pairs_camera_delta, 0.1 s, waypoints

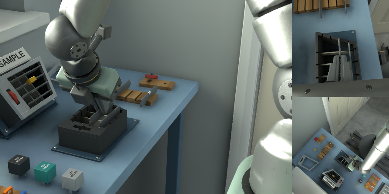R -92 19 976, 18 53 83, 92 21 -33, 2. Base. Camera 487, 2 -91 -41

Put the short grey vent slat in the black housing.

position x=+2 y=+0 z=+0 rotation rx=+0.1 ry=+0.0 rz=+0.0 grip=-2 | base forward=+0 left=+1 turn_left=+0.0
